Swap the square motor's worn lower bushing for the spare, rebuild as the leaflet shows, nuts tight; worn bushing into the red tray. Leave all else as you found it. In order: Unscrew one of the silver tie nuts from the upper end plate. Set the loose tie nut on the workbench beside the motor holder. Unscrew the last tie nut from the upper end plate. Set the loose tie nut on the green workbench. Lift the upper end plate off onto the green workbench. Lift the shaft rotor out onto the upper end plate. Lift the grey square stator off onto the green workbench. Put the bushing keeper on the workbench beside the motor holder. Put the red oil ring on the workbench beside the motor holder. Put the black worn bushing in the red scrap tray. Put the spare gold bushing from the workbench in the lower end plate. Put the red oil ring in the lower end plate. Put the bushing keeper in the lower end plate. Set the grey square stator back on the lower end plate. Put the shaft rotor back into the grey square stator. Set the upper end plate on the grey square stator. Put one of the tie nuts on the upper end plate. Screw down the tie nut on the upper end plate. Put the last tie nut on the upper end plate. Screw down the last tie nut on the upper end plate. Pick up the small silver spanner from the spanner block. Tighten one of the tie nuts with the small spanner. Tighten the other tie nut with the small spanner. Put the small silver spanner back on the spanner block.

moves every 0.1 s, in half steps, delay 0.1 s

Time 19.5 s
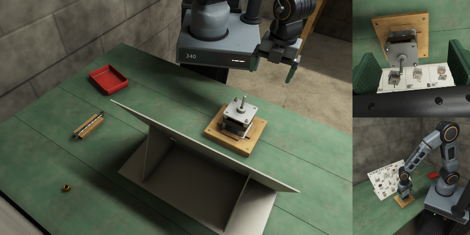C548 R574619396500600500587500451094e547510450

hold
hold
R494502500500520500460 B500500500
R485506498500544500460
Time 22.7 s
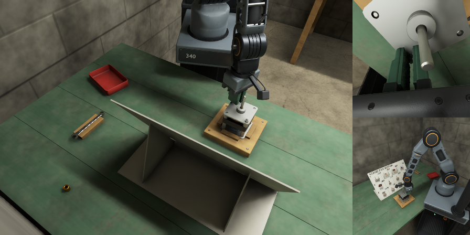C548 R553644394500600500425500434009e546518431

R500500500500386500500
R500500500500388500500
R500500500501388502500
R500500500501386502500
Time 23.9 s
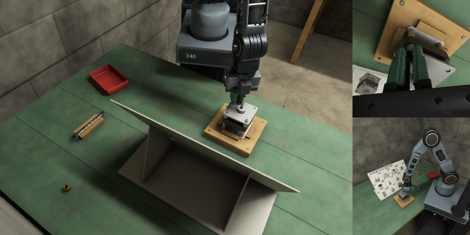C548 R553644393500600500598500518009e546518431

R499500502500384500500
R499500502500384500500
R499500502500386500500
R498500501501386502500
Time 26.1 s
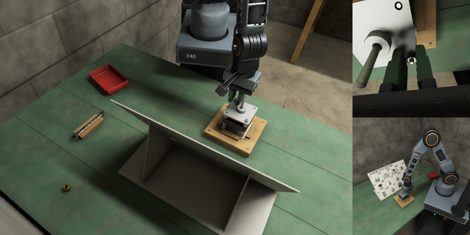C548 R553643393500600500416500555016e546518431

R498500501500550500500
R500500500500592500500
R500500500500610500500
R500500500500614500500
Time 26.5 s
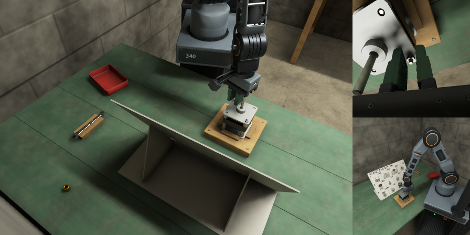C548 R553643394500600500442500581016e546518431

R500500500500614500500
R500500500500612500500
R500500500500614500500
R500500500500616500500
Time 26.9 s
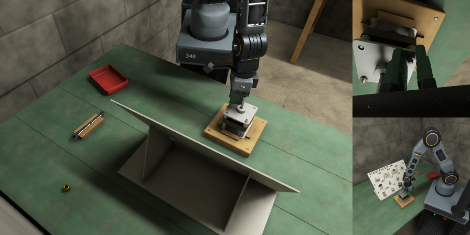C548 R553644394500600500524500597016e546518431

R500500500499616498500
R500500500499614498500
R500500500500614500500
R500500500500614500500
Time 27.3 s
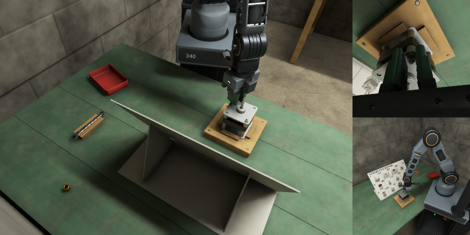C548 R553644394500600500590500543016e546518431

R500500500500614500500
R500500500499616498500
R500500500499614498500
R500500500500614500500
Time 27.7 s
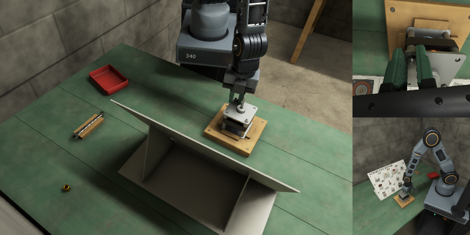C548 R553644394500600500591500459016e546518431

R500500500500614500500
R500500500499612498500
R500500500499614498500
R500500500500616500500
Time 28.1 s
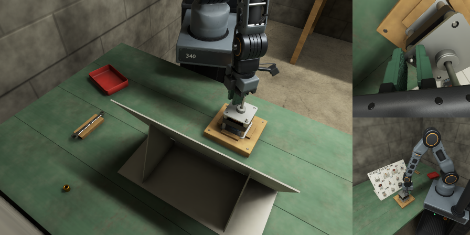C548 R553644394500600500528500404016e546518431

R500500500500614500500
R500500500500614500500
R500500500500614500500
R500500500499606498484
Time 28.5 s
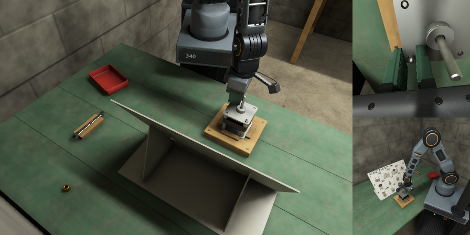C548 R553644394500600500444500417016e546518431

R500500500499566498500
R500500500500524500500
hold
hold
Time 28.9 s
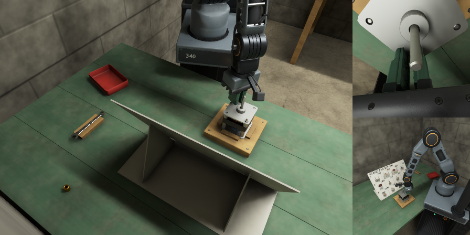C548 R553644394500600500410500456010e546518431

hold
R500500500500490500500
R500500500500450500500
R500500500500410500500
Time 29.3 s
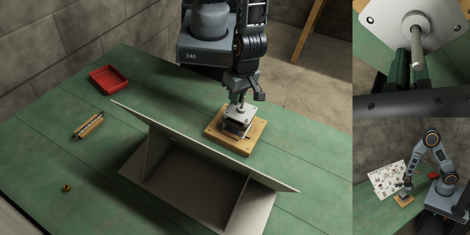C548 R553644394500600500414500449009e546518431

R500500500500390500500
R500500500501386502500
R500500500501386502500
R500500500500386500500
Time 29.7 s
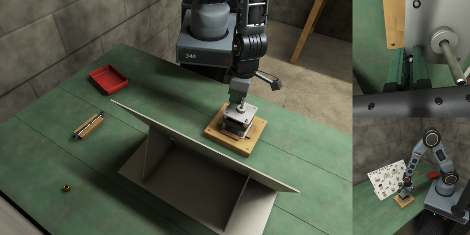C548 R553644394500600500479500402009e546518431

R500500500500384500500
R500500500500386500500
R500500500500386500500
R501500502500386500500
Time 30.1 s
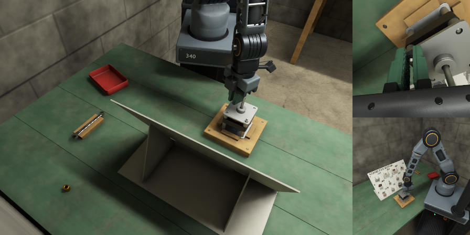C548 R553644394500600500562500421009e546518431

R501500502500386500500
R501500502500386500500
R501500502500386500500
R501500502499386502500
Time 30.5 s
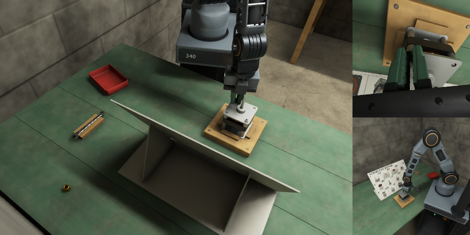C548 R553644394500600500600500497009e546518431

R501500502498384501500
R500500500500386500500
R500500500501386502500
R498500501501386502500
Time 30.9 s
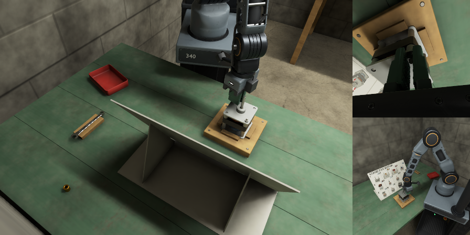C548 R553644394500600500567500575009e546518431

R498500501501386502500
R498500501500386500500
R498500501500386500500
R500500500501386502500
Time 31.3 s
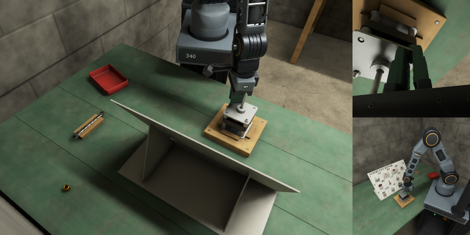C548 R553643394500600500486500599009e546518431

R500500500499386502500
R500500500498394501500
R500500500500434500500
hold
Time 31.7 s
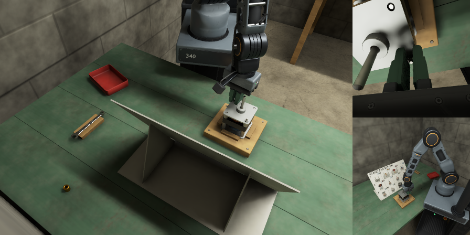C548 R553643394500600500419500559009e546518431

R500500500500496500500
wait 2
R500500500500502500510
R500500500500502500507
R500500500500500500500
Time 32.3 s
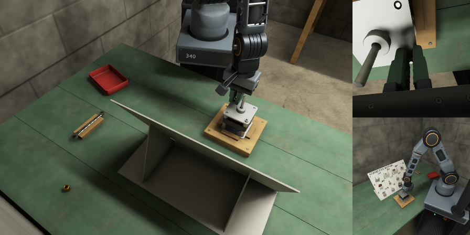C548 R553643394500600500417500555009e546518431

hold
hold
hold
R500500500500508500500
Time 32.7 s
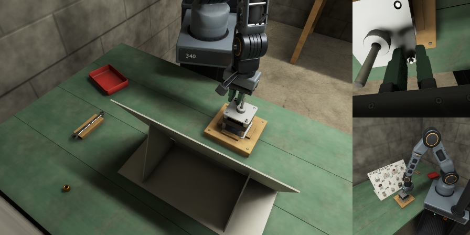C548 R553643394500600500417500555016e546518431

R500500500500548500500
R500500500500592500500
R500500500500612500500
R500500500500614500500
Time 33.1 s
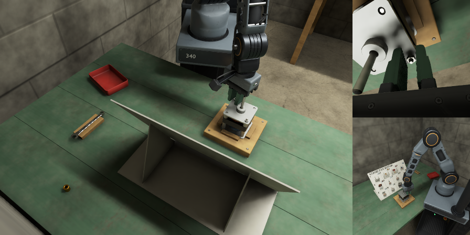C548 R553643394500600500442500581016e546518431

R499500498499614498500
R498500499499614498500
R498500501500614500500
R501500502500614500500
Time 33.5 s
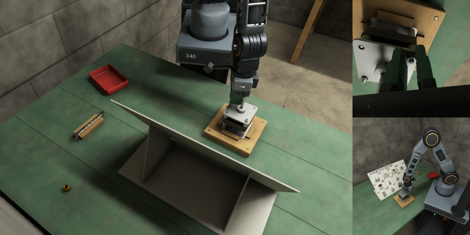C548 R553644394500600500525500597016e546518431

R502500499500614500500
R500500500500612500500
R500500500499614498500
R500500500499614498500
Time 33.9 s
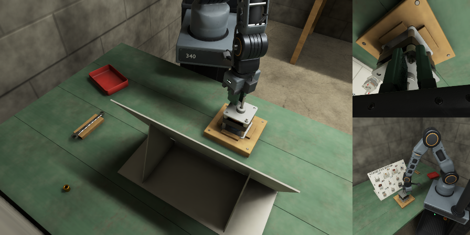C548 R553644394500600500590500543016e546518431

R500500500500614500500
R500500500500614500500
R500500500499614498500
R498500501499614498500
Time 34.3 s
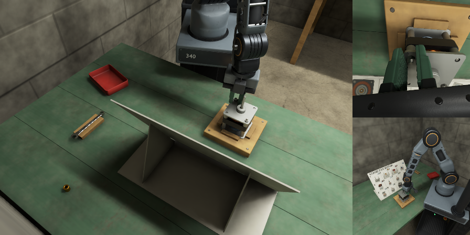C548 R553644394500600500591500459016e546518431

R500500500500614500500
R500500500500614500500
R500500500499614498500
R500500500499614498500
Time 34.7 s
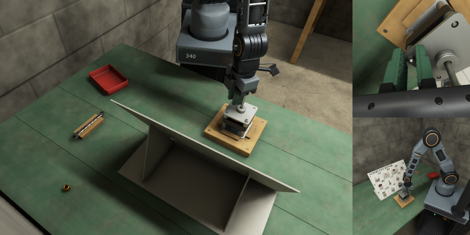C548 R553644394500600500527500404016e546518431

R500500500500614500500
R500500500500614500500
R500500500499614498500
R500500500499608498484
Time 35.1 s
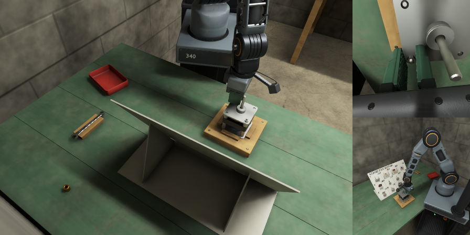C548 R553644394500600500444500417016e546518431

R500500500500566500500
hold
R500500500500502500500
R500500500500492500500
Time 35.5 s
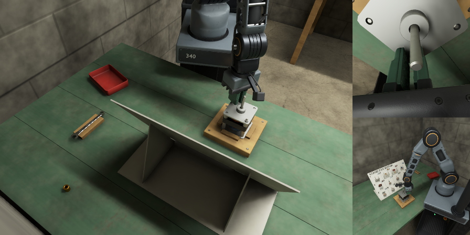C548 R553644394500600500410500456010e546518431

R500500500500454500500
R500500500500412500500
R500500500500392500500
R500500500501390502500
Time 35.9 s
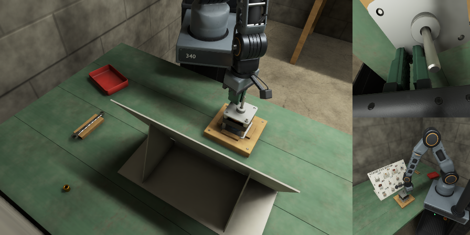C548 R553644394500600500431500428009e546518431

R500500500501390502500
R500500500500390500500
R500500500500390500500
R500500500500390500500
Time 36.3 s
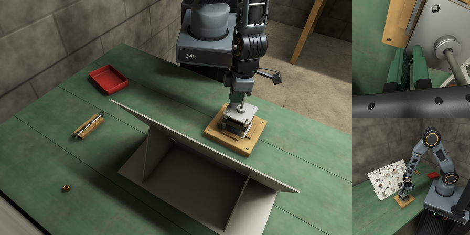C548 R553644394500600500507500400009e546518431

R500500500500390500500
R500500500501390502500
R500500500501390502500
R500500500500390500500
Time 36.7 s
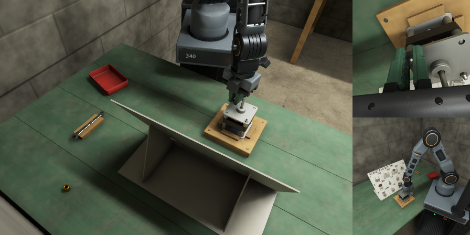C548 R553644394500600500579500438009e546518431

R500500500500392500500
R501500502500392500500
R500500500500390500500
R500500500499390502500
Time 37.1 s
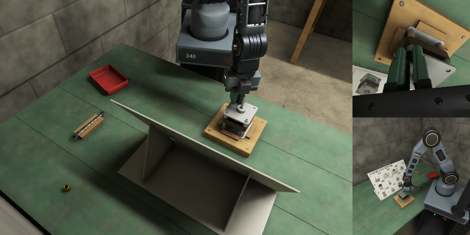C548 R553644394500600500599500517009e546518431

R498500501498390501500
R498500501500390500500
R498500501501390502500
R498500501501398502500
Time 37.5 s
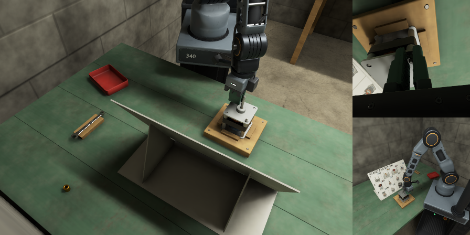C548 R553644394500600500553500585009e546518431

R498500501500436500500
R498500501500478500500
hold
hold
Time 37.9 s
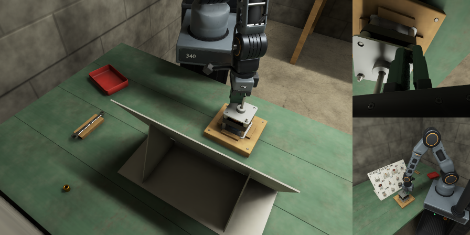C548 R553643394500600500506500600009e546518431

R498500501500500500510
R498500501500500500507
hold
hold
hold
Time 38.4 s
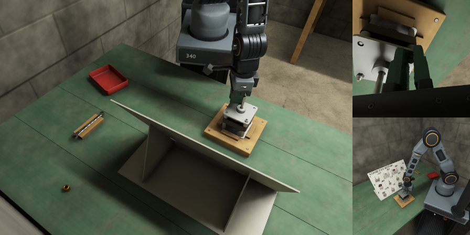C548 R553644394500600500506500600016e546518431

hold
R502500499500526500500
R500500500500570500500
R500500500500600500500
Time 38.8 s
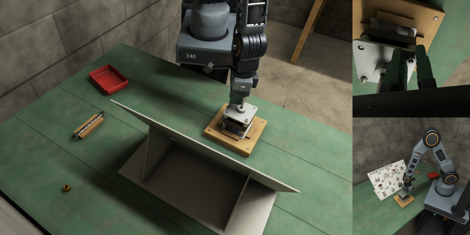C548 R553644394500600500521500598016e546518431

R500500500500608500500
R500500500500608500500
R500500500500610500500
R500500500500610500500
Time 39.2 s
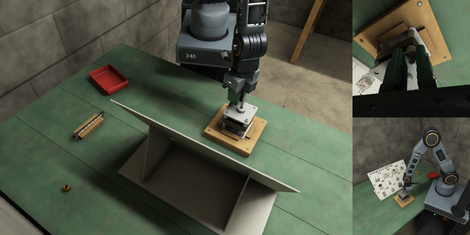C548 R553644394500600500586500551016e546518431

R500500500500610500500
R499500498499610498500
R499500498499608498500
R500500500500608500500
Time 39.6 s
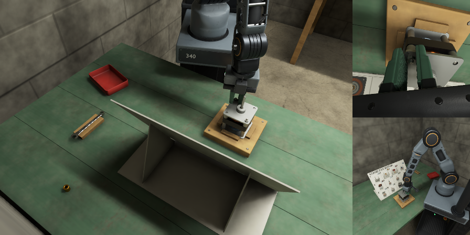C548 R553644394500600500595500470016e546518431

R501500502500610500500
R500500500500610500500
R500498500499610498500
R500500500499608498500
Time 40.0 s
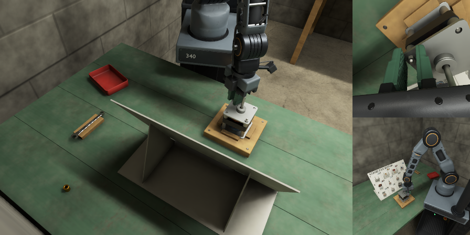C548 R553644394500600500541500409016e546518431

R500500500500610500500
R500500500500608500500
R500500500500608500500
R500500500500610500500
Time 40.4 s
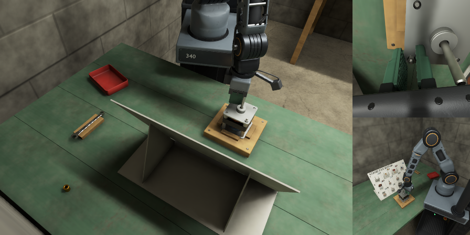C548 R553644394500600500460500408016e546518431

R500500500499610498500
R500500500499584498484
R500500500500540500500
hold
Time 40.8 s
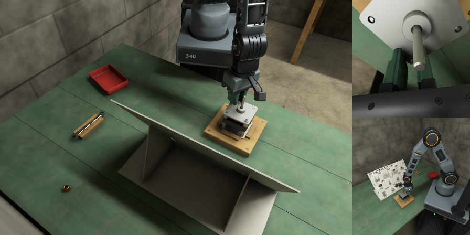C548 R553644394500600500411500455016e546518431

hold
R500498500500500500500
hold
R500500500500476500500
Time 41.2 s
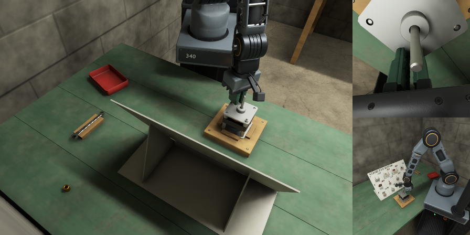C548 R553644394500600500410500456009e546518431

R500500500500430500500
R500498500500400500500
R500498500500392500500
R500498500500392500500
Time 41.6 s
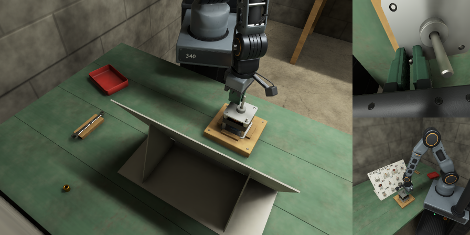C548 R553644394500600500447500415009e546518431

R500498500499390502500
R500498500499388502500
R500498500500392500500
R500498500500392500500
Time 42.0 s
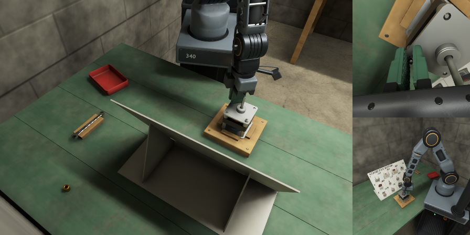C548 R553644394500600500528500404009e546518431

R500498500500390500500
R500498500500390500500
R499498498501390502500
R499498498501390502500
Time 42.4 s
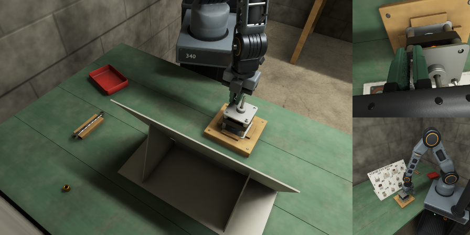C548 R553644394500600500590500456009e546518431

R500500500498390501500
R500500500498390501500
R500498500501390502500
R500498500501392502500
